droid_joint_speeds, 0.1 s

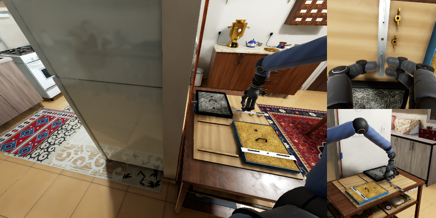R joints -47 125 7 80 -48 30 -46, 712 -796 55, 0 1 -100, -91 42 1, 18, tips 0 -21 159, 15 20 160, -15 19 160. Torso joints 588. Base. Camera 139 -28 654, 75 -16 -64, -22 -98 -1

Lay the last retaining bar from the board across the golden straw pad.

[-0.06, 0.00, 0.02, -0.02, 0.04, -0.01, 0.01, 0.88, 0.000, 0.000, 0.000, 0.000, 0.000, 0.000, 0.000, 0.000, 0.000, -0.001, 0.000, 0.000, 0.00]
